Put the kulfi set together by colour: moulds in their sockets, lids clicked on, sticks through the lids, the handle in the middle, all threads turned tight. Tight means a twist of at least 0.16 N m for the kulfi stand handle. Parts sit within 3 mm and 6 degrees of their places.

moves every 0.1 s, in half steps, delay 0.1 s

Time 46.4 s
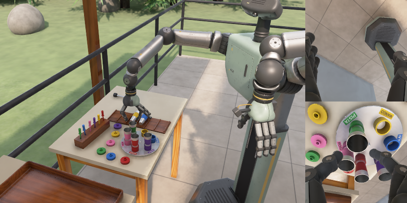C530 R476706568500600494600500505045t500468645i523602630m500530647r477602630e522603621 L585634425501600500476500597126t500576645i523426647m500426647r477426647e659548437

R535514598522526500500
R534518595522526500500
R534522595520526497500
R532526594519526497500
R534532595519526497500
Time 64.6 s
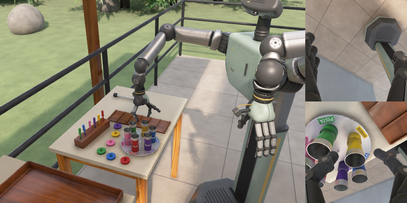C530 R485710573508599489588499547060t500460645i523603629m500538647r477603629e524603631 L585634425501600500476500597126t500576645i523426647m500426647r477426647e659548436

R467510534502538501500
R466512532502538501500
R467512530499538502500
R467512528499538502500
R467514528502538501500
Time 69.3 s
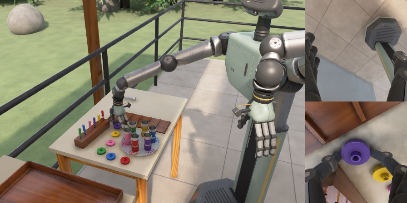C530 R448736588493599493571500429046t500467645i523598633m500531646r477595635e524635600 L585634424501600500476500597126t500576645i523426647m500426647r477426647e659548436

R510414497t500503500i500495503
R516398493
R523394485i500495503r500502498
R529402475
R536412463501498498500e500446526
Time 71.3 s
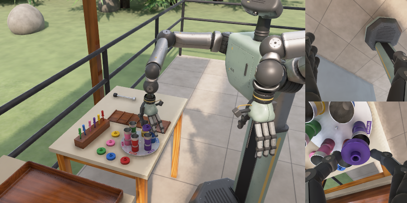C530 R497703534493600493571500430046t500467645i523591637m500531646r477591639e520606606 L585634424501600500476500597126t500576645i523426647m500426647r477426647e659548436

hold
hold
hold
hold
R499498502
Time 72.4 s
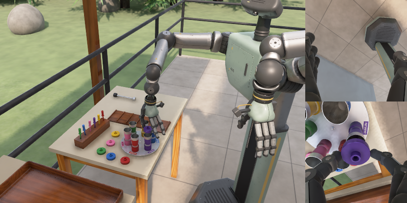C530 R497705534497599490571495430045t500467645i523590639m500530646r477592638e520608607 L585634424501600500476500597126t500576645i523426647m500426647r477426647e659548436

R494522504487500489500t500508498i500493504m500490498r500499501
R497522503490500492500i500493504r500497502
R501520503i500494503r500494504
R504512500500500500500i500495502r500498502
R507508498503500503500
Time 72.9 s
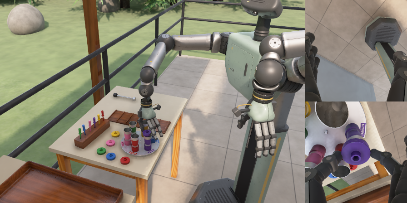C530 R496710534503599484571487430045t500468645i523581644m500531647r477586642e520612610 L585634425501600500476500597126t500576645i523426647m500426647r477426647e659548436

R505506498507500509500
R504506500512500513500i500499501m500489498r500500499
R504506500513500511500r500498501
R504508501510500508500r500496502
Rr500494503
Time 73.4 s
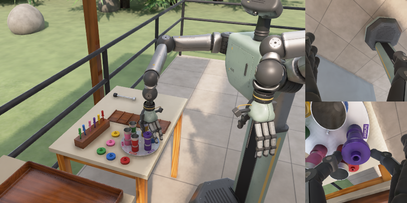C530 R496713533494600493571499430045t500468645i523578645m500531647r477586641e520612604 L585634424501600500476500597126t500576645i523426647m500426647r477426647e659548436

R501502503
Rt500506499r500496502
Rr500496502
Rt500505499m500492498r500497501
Rt500502500m500497500r500501500
Rt500499500m500501500r500503499
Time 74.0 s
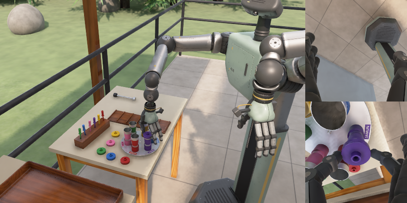C530 R496713533493600493571500430046t500467645i523578645m500531647r477580644e520612603 L585634424501600500476500597126t500576645i523426647m500426647r477426647e659548436

hold
Rt500499500m500501500
Rt500499500
Rt500497500m500503500
Rt500493500i500508496m500507500r500506496
Rt500494500i500514492m500506500r500511493
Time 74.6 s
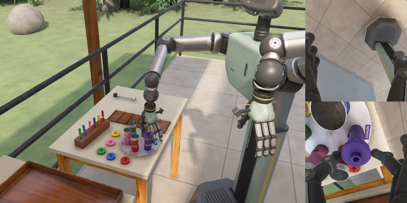C530 R496713533494600493571500430056t500463645i523582643m500537647r477585642e520612603 L585634424501600500476500597126t500576645i523426647m500426647r477426647e659548436

Ri500517489m500503500r500516489
Ri500513491r500513491
Ri500511492r500510493
R501496503i500508494
R500482504500496500500r500502498e502484501
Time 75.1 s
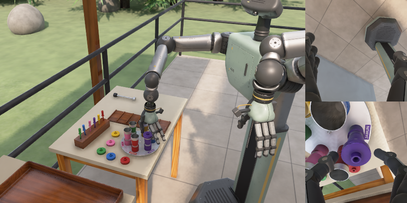C530 R496713533494600493571500430060t500460645i523601630m500538647r477601631e520612603 L585634424501600500476500597126t500576645i523426647m500426647r477426647e659548436

R496466505500492500500i500502498r500502498e497472503
R484464513501480498500r500503497
R474472522503470497500
R466478525503466497500
R466486527503464497500
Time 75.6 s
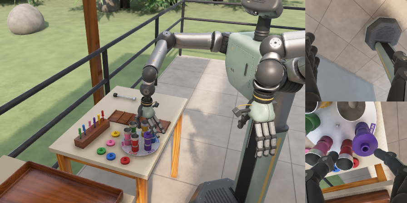C530 R490705538497600494586500449060t500460645i523602629m500538647r477600631e520605605 L585634424501600500476500597126t500576645i523426647m500426647r477426647e659548436

R466488527504462500500
R468490526504462500500
R468494526505462498500
R469494524505462498500
R472496523504464500500
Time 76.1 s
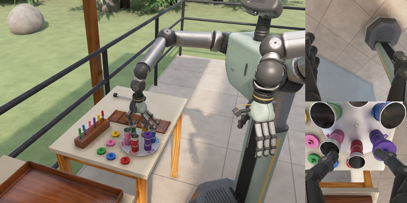C530 R481703544500600498599500483060t500460645i523602629m500538647r477600631e521602602 L585634424501600500476500597126t500576645i523426647m500426647r477426647e659548436

R472498523504464500500
R469498524504464500500
R470498522504462501500
R472500523504462501500
R473500524504464500500
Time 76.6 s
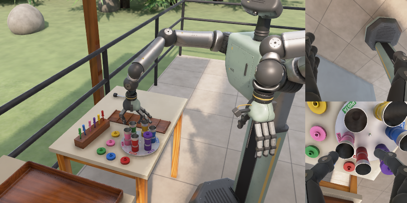C530 R473704550500600501599500515060t500460645i523602629m500538647r477600631e521600598 L585634424501600500476500597126t500576645i523426647m500426647r477426647e659548436

R473502524504464501500
R474504522506464502500e500514489
R473504524506462502500e499524487
R474506522504462501500e500524489
R472508521503462503500e499518491
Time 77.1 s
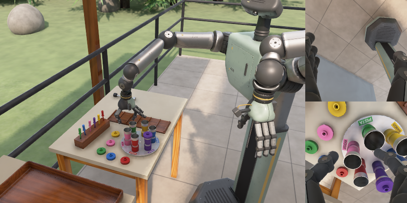C530 R465705555497600505587500549060t500460645i523602629m500538647r477600631e521603595 L585634424501600500476500597126t500576645i523426647m500426647r477426647e659548436

R476512523504462501500e500526489
R474508522503464503500e501518492
R476514523503464503500e500526496
R474512522503462503500e500526494
R476518523503462503500e498528495
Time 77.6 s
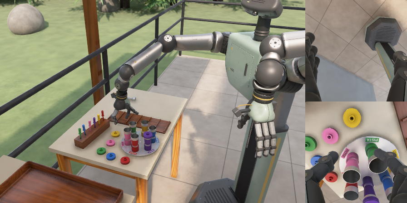C530 R457709561493600506565500576060t500460645i523602629m500538647r477600631e521609595 L585634424501600500476500597126t500576645i523426647m500426647r477426647e659548436

R477520521502464505500e500522500
R479522522502464505500e499520502
R479524520502462505500e501526503
R482530519502462505500e499530502
R483534515500464504500e502530501
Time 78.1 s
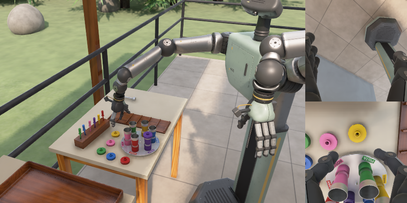C530 R451716566486599505534500594060t500460645i523602629m500538647r477600631e521615596 L585634424501600500476500597126t500576645i523426647m500426647r477426647e659548436

R486538514500464504500e503532503
R491540512500464504500e502530505
R496540509500466504500e502528505
R500530506500474504500
R500522504499484502500
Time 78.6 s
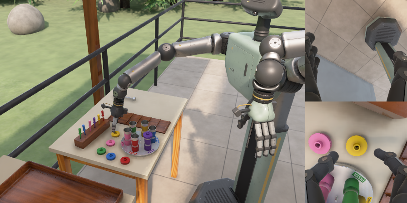C530 R448727568481598500502500600060t500460645i523602629m500538647r477600631e521621599 L585634425501600500476500597126t500576645i523426647m500426647r477426647e659548436

R501510503499492502500
hold
hold
hold
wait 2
R504514501
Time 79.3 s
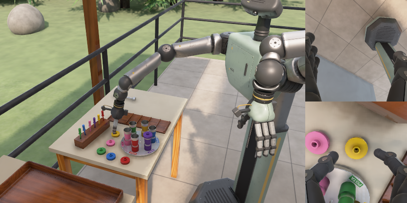C530 R447728568481598500500500600060t500460645i523602629m500538647r477600631e521622599 L585634425501600500476500597126t500576645i523426647m500426647r477426647e659548436

R506530500
R506538500
R504536501
R503528503
R504520501
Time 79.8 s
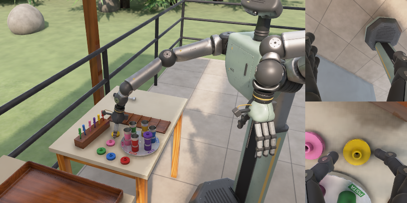C530 R448737568481598500500500600060t500460645i523602629m500538647r477600631e523630594 L585634424501600500476500597126t500576645i523426647m500426647r477426647e659548436

hold
hold
R503502503
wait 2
Rt500501500m500498500r500503498
Rt500505500m500495500
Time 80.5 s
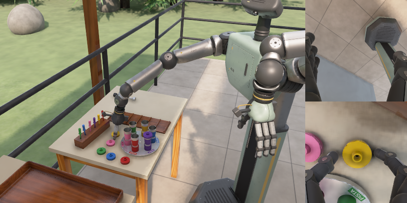C530 R448738568481598500500500600060t500460645i523602629m500538646r477601631e524631593 L585634424501600500476500597126t500576645i523426647m500426647r477426647e659548436

Rt500509500m500491500
Rt500512500m500489500
Rt500503500i500499501m500496500r500499501
Rt500504500i500495504m500495499r500495504
R505498504t500504500i500494505m500495499r500494505
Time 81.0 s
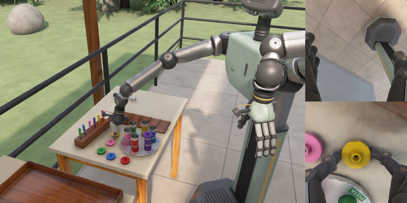C530 R448738567481598499499500600047t500466645i523602630m500531647r477602630e524631593 L585634424501600500476500597126t500576645i523426647m500426647r477426647e659548436

R507476505i500494505r500494505
R507450505i500494504r500494505
R511420504i500494504m500495499r500495504
R523408502
R537404499r500499500
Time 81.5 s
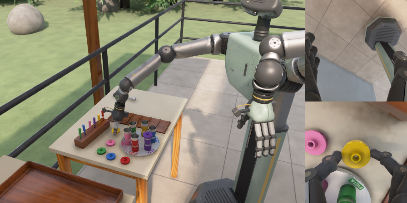C530 R449726568480598500500500600046t500467645i523592637m500531646r477593637e520617604 L585634424501600500476500597126t500576645i523426647m500426647r477426647e659548436

R552414499
R565426498i500499501r500499500
R577440496499500497500
R588454494
R595468494
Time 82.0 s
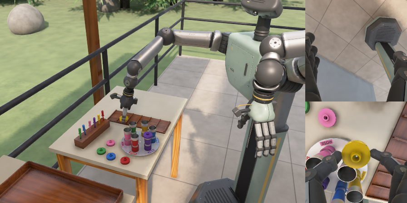C530 R466705566480598499500501600046t500467645i523591638m500531646r477591638e522601621 L585634425501600500476500597126t500576645i523426647m500426647r477426647e659548436

R600484492
R595496492
R578502494
R559506497
R532506500
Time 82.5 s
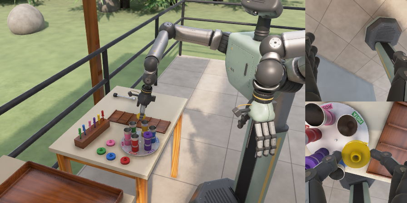C530 R489703564481598499500501600046t500467645i523591638m500531646r477591638e523600628 L585634425501600500476500597126t500576645i523426647m500426647r477426647e659548436

hold
hold
hold
R502506501506500500500t500506498i500498501m500491498r500498502
R501512496513500501500t500507498i500494503m500490498r500495503
